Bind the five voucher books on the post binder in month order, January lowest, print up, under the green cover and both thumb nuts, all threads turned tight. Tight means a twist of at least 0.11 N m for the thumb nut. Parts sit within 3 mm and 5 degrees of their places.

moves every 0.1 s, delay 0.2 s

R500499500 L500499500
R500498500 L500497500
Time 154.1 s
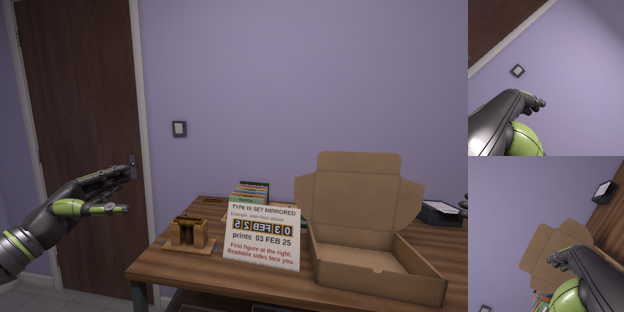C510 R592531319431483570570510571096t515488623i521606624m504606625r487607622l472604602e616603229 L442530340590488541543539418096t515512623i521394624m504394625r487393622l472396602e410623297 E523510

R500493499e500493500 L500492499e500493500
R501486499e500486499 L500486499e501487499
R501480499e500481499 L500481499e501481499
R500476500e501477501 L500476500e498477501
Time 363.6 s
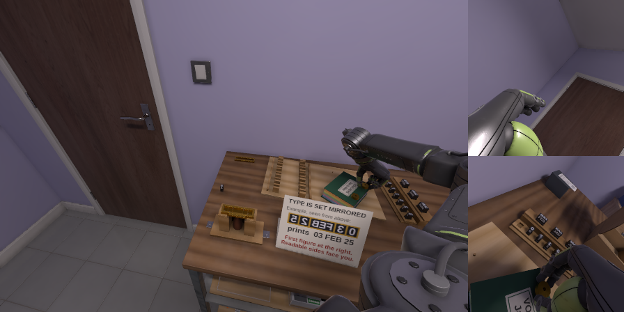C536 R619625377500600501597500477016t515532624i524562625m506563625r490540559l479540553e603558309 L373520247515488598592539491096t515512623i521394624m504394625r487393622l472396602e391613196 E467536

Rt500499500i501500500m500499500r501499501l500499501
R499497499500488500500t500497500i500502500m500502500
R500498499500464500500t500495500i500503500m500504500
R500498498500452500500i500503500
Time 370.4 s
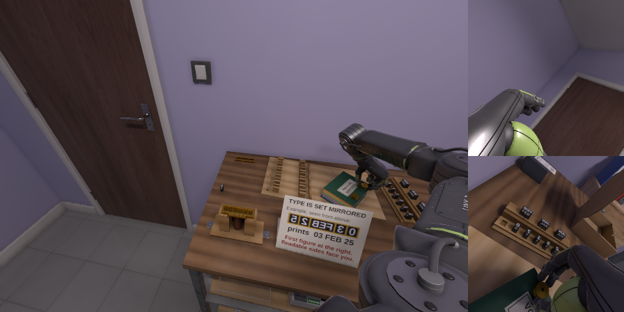C536 R619624377501600500596499473024t514527624i524567625m506565625r491540558l479540553e601560313 L373520247515488598592539491096t515512623i521394624m504394625r487393622l472396602e391613196 E467536

R499500499500448501500r499501505
R499499499500448501500t501500500m500501500r499500505
R499499499500449501500l500500502e512491467
R499499499500456501500r500500502
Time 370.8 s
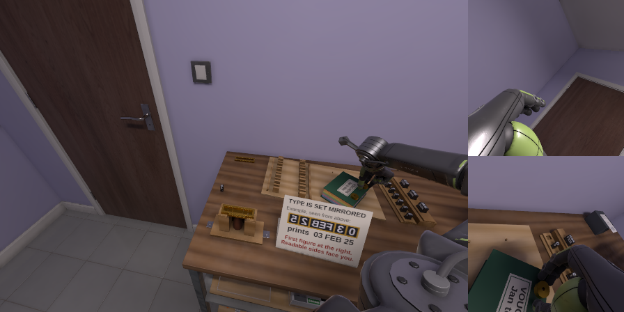C536 R619625378500600500586500551028t514525624i524568625m506568625r490540562l478540555e611553296 L373520247515488598592539491096t515512623i521394624m504394625r487393622l472396602e391613196 E467536

R500499499500463501500r500500502l500500502e503488486
R500500499500468501500t500504500i500495500m500495500l501500503e499482496
R500499500501481501500m500499500
R500499501501495500500t500504500i500494500
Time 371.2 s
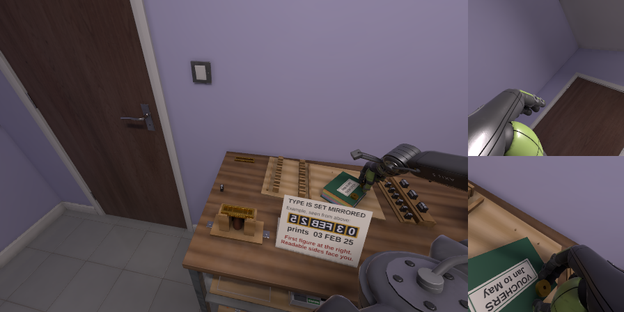C536 R619625377500600499544501590028t515525624i524568625m506568626r490540565l478539557e614549285 L373520247515488598592539491096t515512623i521394624m504394625r487393622l472396602e391613197 E467536

R499499500t500504500i500500499
R498499499500504500500t500502499i499497499m500497499
R499499499500516500500t501513496i498492497m500491497r500501498l500500499e500504502
R499498499500528500500t502519493i498488497m500488496r500500497l500500497
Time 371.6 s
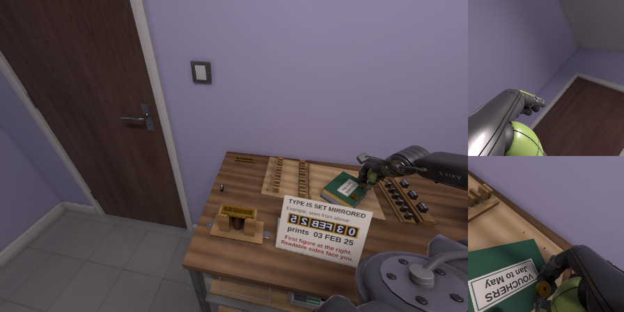C536 R619625377500600500530500596021t515530624i524564625m506567626r490540566l479539559e614546285 L373520247515488598592539491096t515512623i521394624m504394625r487393622l472396602e391614196 E467536

R500498500500536499500t502517494
R500498500500543499500t502520493i498489497m499489496r500500497
R500497500500550499500t502523491i498488496m499488495r500500497l501501498
R500497500500553499500t502525490i498487495m499487494l501501498
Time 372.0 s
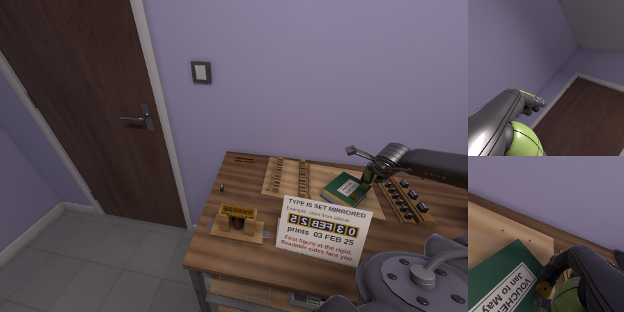C536 R619625377500600500561500579016t516532623i524562625m506565625r490540563l479540557e613548288 L373520247515488598592539491096t515512623i521394624m504394625r487393622l472396602e391613196 E467536

R500498500500553499500t503527489i498485495m500486494r500500497l501501498
R500497500500553499500t503528488m500485494l500500498
R499497499500553499500t503526490i498487496m500486495r500501497l500500498
R499497499500553499500t503523491i498489496m499488495l500500498
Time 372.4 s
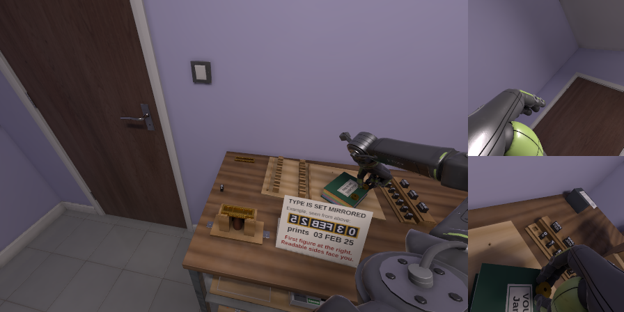C536 R619625378500600500599500514015t515533623i524561625m506564625r490540560l479540555e608554302 L373520247515488598592539491096t515512623i521394624m504394625r487393622l472396602e391613196 E467536

R499497499500549499500t502516495i498492498m499491497e469515536
R498497498500529500500t500505499i499497499m500497499r500500501l500500501
R498497499500505500500t500499500i500501500m501501500
R500498498500478500500t500497499i500502499m501503499r500499501
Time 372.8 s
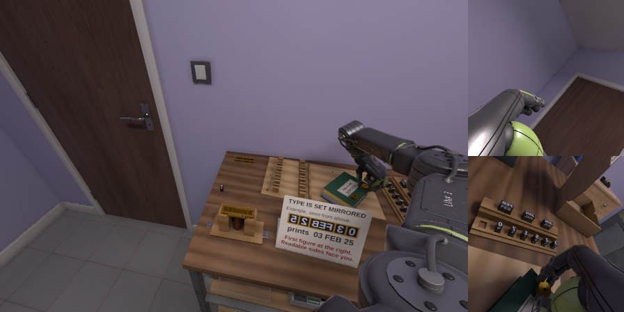C536 R619625377500600500576500435016t515533624i524561626m506565626r490541557l479541552e596562318 L373520247515488598592539491096t515512623i521394624m504394625r487393622l472396602e391613196 E467536

R500498498500457500500t500495499i500504499m500505499
R500498498500448501500
R500499498500447501500m500501500
R500499499500447501500t500499500i500503500m500499500r500500502l500500502
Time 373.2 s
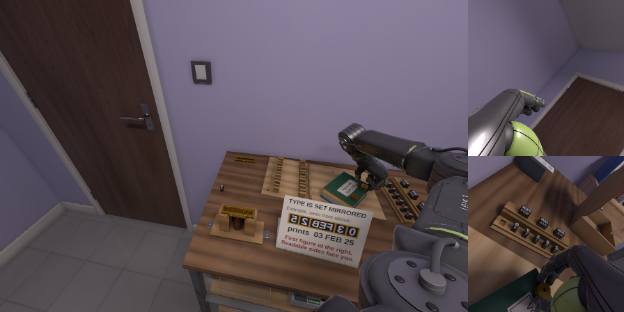C536 R619625377500600500596500471024t515528623i524564625m507569625r490540559l478541553e601560313 L373520247515488598592539491096t515512623i521394624m504394625r487393622l472396602e391613196 E467536

R499499499500447501500t500499501
R499499499500447501500r500501504e516485462
R499499499500449501500r500501504l500500502
R499499499501457501500
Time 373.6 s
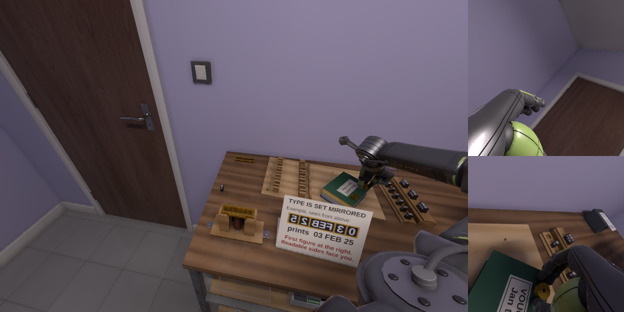C536 R619625377500600499587500550027t515526623i524568625m507569625r490540561l478540555e611552297 L373520247515488598592539491096t515512623i521394624m504394625r487393622l472396602e391613196 E467536

R500500499500464501500r500500502l500500502
R500500499500468501500r500500502e499485496
R500499500501478500500l501499503
hold
